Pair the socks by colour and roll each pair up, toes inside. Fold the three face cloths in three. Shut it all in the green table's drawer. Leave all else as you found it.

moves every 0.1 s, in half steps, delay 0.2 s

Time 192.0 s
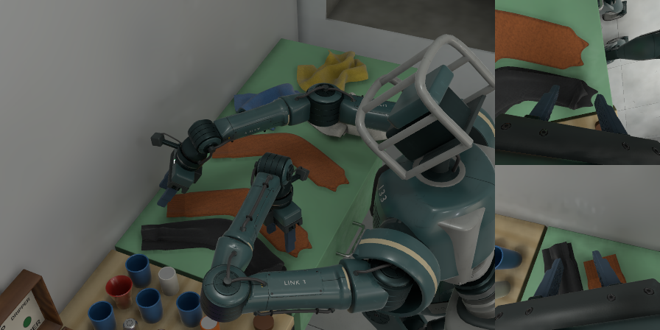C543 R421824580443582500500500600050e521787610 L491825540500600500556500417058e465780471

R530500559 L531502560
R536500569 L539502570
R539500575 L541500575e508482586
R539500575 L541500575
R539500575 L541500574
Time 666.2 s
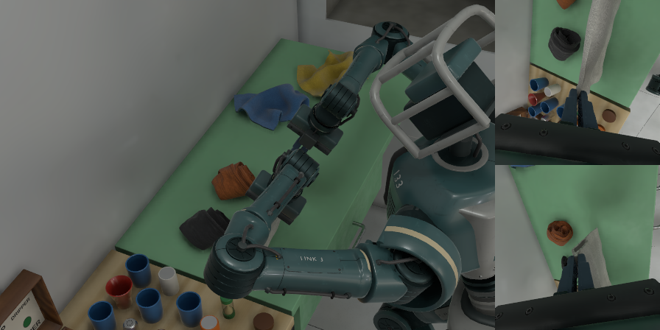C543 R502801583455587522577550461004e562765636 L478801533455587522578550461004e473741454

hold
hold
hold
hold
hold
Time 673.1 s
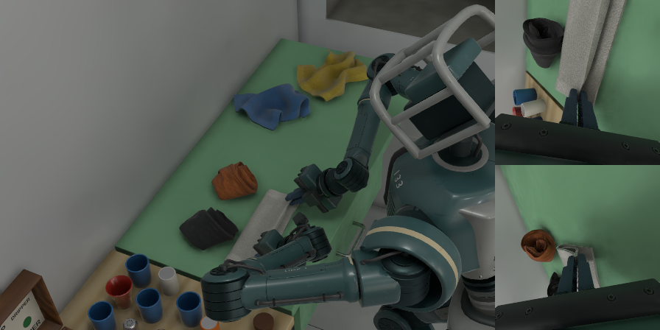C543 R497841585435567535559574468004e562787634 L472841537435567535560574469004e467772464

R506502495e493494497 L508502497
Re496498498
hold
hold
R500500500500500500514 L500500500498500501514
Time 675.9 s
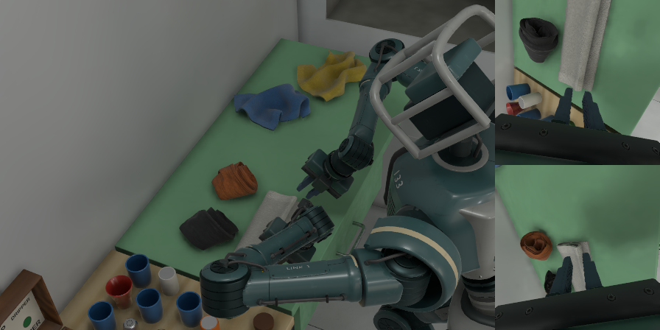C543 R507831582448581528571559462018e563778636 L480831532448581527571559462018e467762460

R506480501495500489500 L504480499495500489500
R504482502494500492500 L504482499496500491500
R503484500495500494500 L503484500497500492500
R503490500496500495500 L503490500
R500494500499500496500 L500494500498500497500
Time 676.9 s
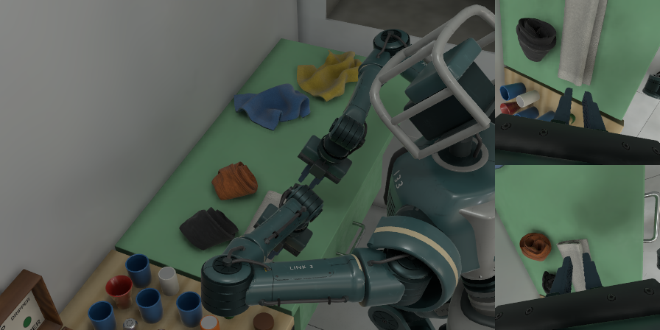C543 R508824582459588522578547459018e565772637 L481824532459588522578547458018e468756457

R501500502 B505489491
B508483486
B511477482
B513472480
B515469477
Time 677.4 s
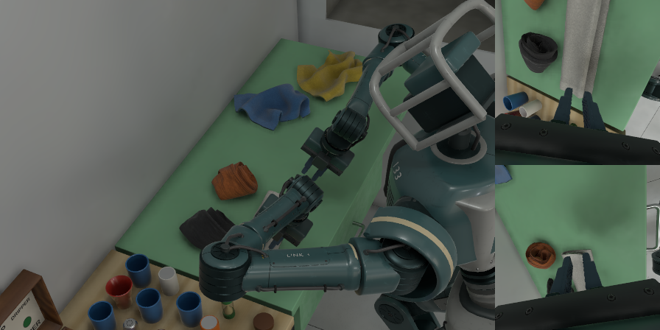C543 R511824591459588524577547457018e568772643 L482824541460588524577547456018e467756464

B516466474
B516465473
B516465473
B516466474
B515467475
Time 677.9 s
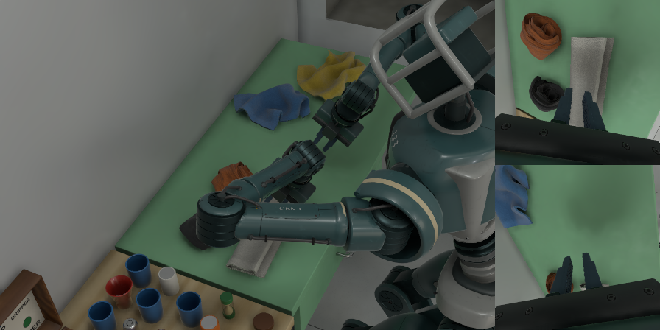C543 R521824618462588527572547450018e582772663 L487824571462588527572547449018e465756494

B514470477
B512475480
B510479484
B507484488
B505490492
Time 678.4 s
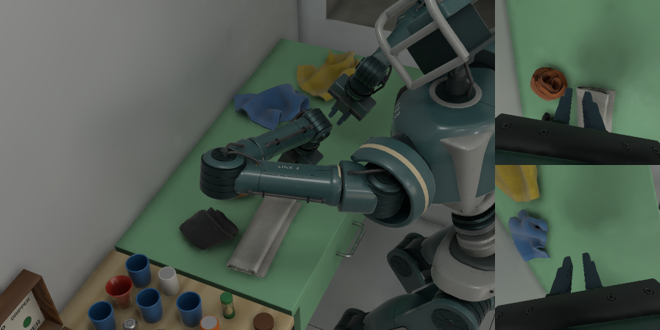C543 R532824641464588530568547443018e597772681 L494824597464588530567547443018e466756524

B502496497
hold
hold
hold
hold
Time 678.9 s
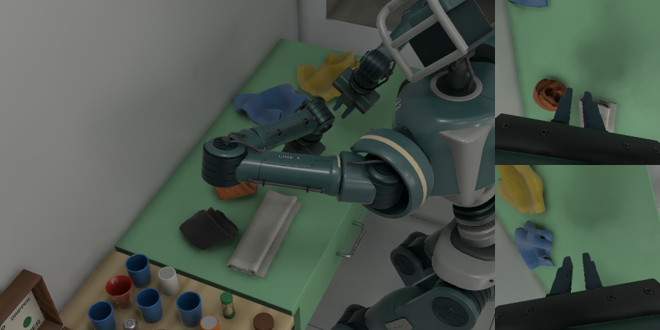C543 R534824646465588531567547442018e602772686 L496824602465588531566547442018e466756533

E499499
E490491
E478479
E473473
hold
hold
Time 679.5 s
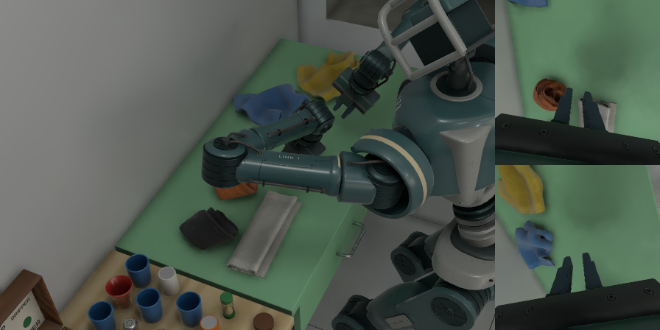C543 R534824646465588531567547442018e602772686 L496824602465588531566547442018e466756532

hold
hold
hold
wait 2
R502498504498500499522 L498498506500500497522
R503498507 L496496517498500496500
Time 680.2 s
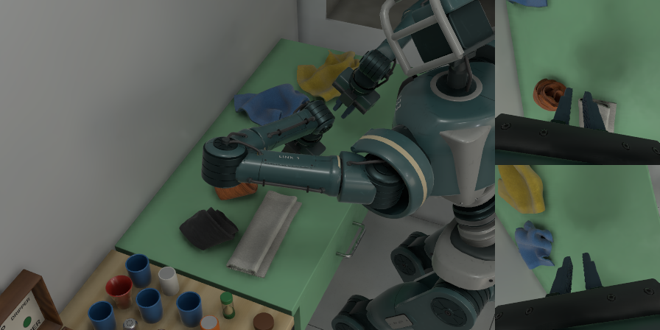C543 R534824646465588531567547442018e602772686 L496824602465588531566547442018e466756532

R505496513495498497500 L493494531496498492500
R508492520493498495500 L491490545496496488500
R511490527492498494500 L490490559494498484500
R510490531489496492500 L488492567493498483500
R510492534489496492500 L487496571492496480500
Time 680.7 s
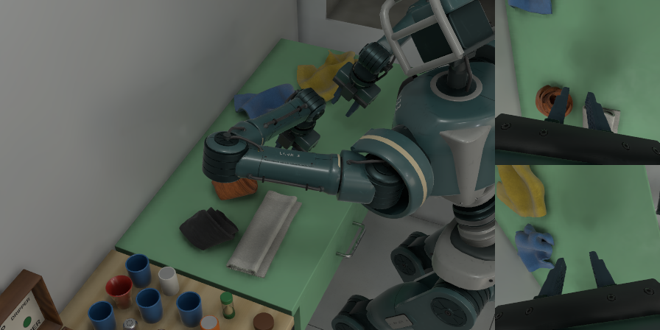C543 R536823649467590527569543441040e606771687 L495822610472592528571540441033e467756536

R509492533489496492500 L487498571492496480500
R507494532489496492500 L488500570494498481500
R506494533490496490500 L487502571495498482500
R504498532490496493500 L487506571496500485500e518512554
R503500531489496495500 L487510571498502486500
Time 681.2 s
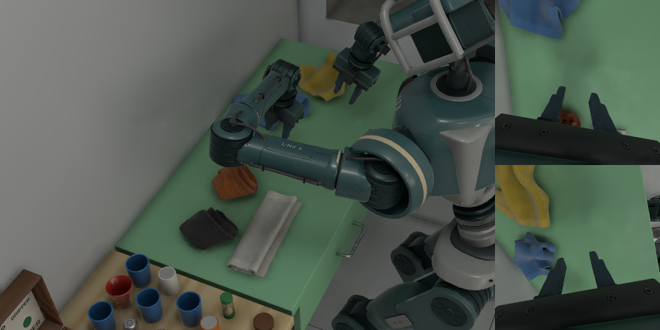C543 R538821658474595516574531440040e617769688 L491822630489597520578521441040e469758549

R502500533489494495500 L487516571500502486500
R497500532489492495500 L488520570500500486500
R494500533489492495500 L488526570499500487500
R494500533491494496500 L488528570499502487500
R494500530492494497500 L489528561501502488500
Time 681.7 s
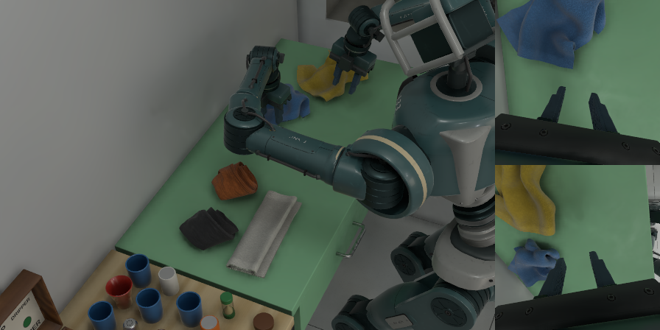C543 R538820667478598504579520442040e622769688 L488826649503598517579508440040e476764564

R494500523492494497500 L493524549501500491500
R494500515494496498500 L494518533499500494500
R498500510 L495512521500500497500
R499500504 L498504510
R499500502500500500500
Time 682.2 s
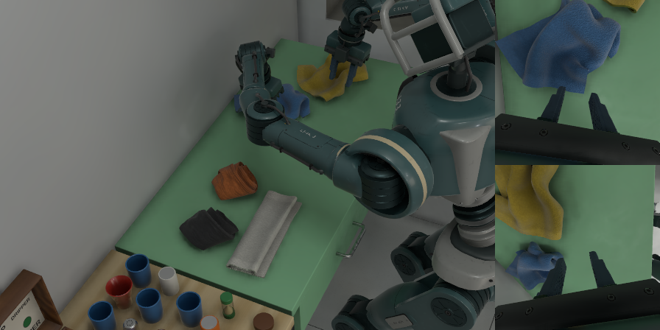C543 R537820674481598496582514444040e622770688 L486832663513598516579500439040e487772579

hold
hold
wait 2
L497516505
L494532508
L495538511
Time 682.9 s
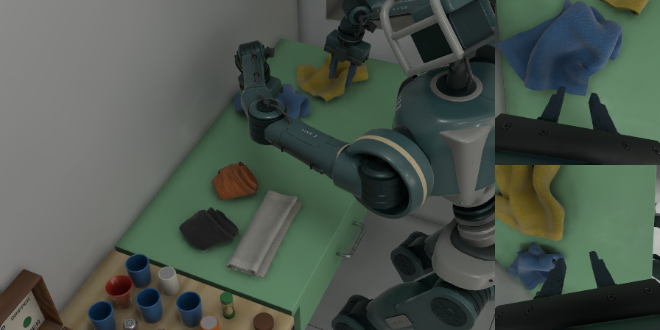C543 R537820674481598496582514444040e621770688 L486832663513598516579500439040e488773580

L493532510
L495520507
hold
hold
hold
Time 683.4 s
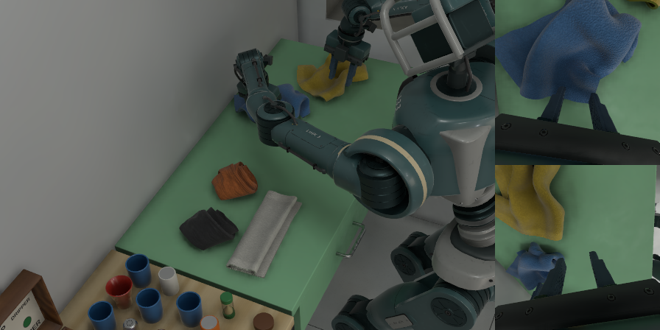C543 R537820674481598496582514444040e621770688 L485840666513598516579500439040e493777584

hold
L500502500
L500506500
L500510500
L502512501
L500514503
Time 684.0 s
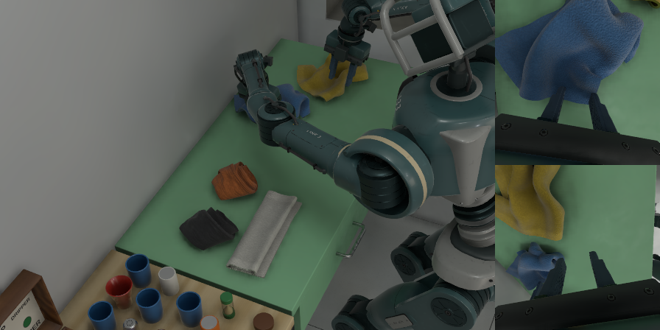C543 R537820674481598496582514444040e621770688 L484841666513598516579500439040e493778584

L500514503
L502510501
L502506501
L500506500
hold
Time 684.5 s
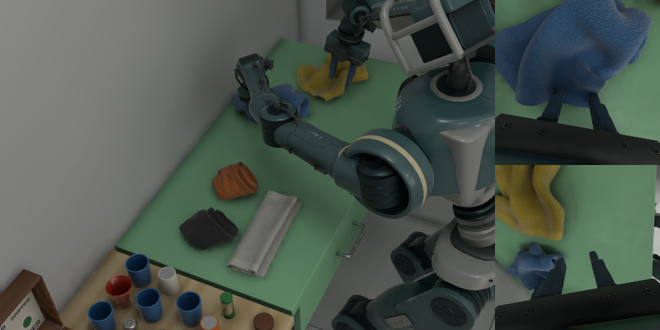C543 R537820674481598496582514444040e621770688 L485844666513598516579500439040e495780585

hold
L500504500500500500497
hold
L500504500500500500497
L500504500498500499497
hold
L501504498500500500497
hold
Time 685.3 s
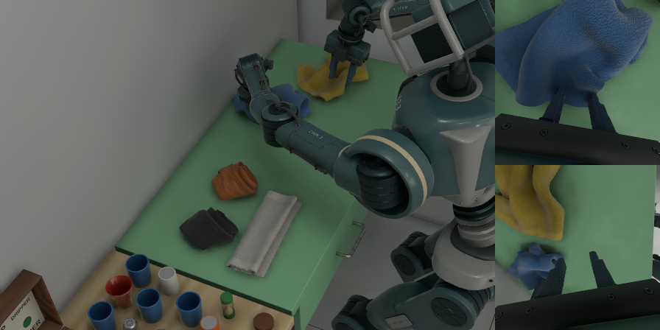C543 R537820674481598496582514444040e621770688 L485844666513598516579500439038e495780585

L501504498500500500497
hold
L500504500498500499497
hold
L501504498500500500497
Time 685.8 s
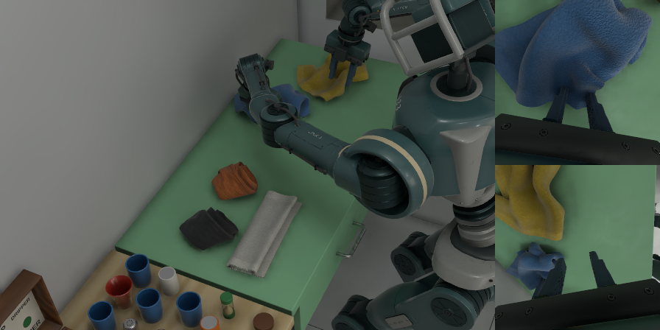C543 R537820674481598496582514444040e621770688 L485844666512598517579500439029e495780585

hold
L498504499500500500497
hold
L501504498498500499497
hold
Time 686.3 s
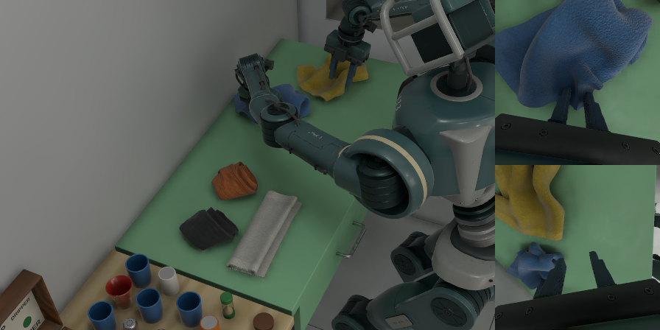C543 R537820674481598496582514444040e621770688 L485844666512598517579501439023e495780585

L500504500500500500497
hold
L498504499500500500497
hold
L501504498498500499497
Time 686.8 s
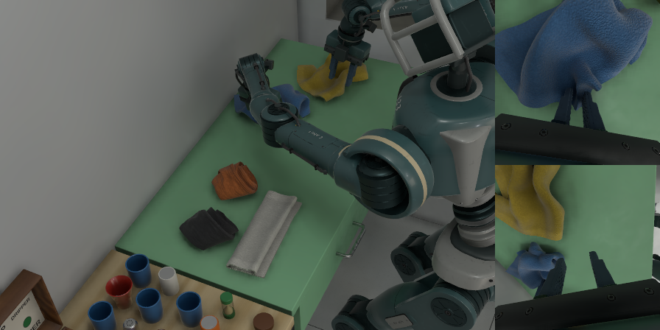C543 R537820674481598496582514444040e621770688 L485844666512598517579500439015e495780585

hold
L501504498500500500497
hold
L498504499500500500497
hold
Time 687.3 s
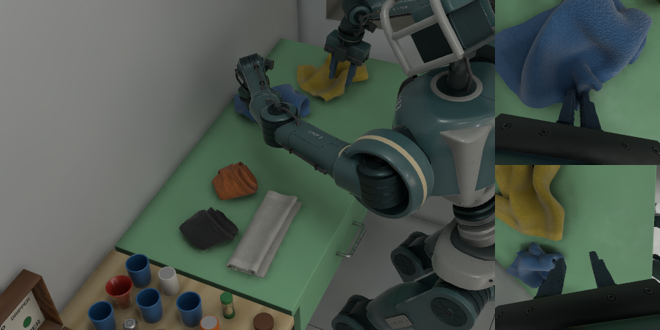C543 R537820674481598496582514444040e621770688 L485844666513598517579500438010e495780585

hold
hold
L500504500500500500497
hold
hold
hold
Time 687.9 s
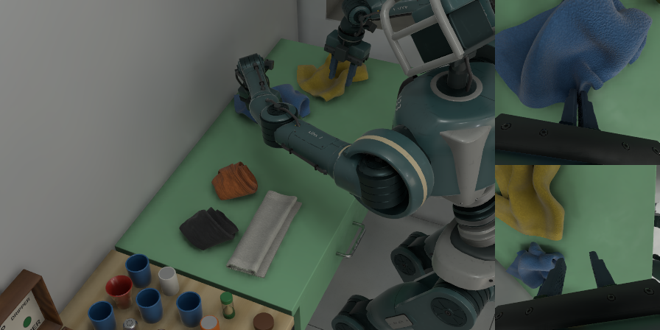C543 R537820674481598496582514444040e621770688 L485844666513598517579501438005e495780585

hold
L498504499498500499506
hold
L500504500500500500506
hold
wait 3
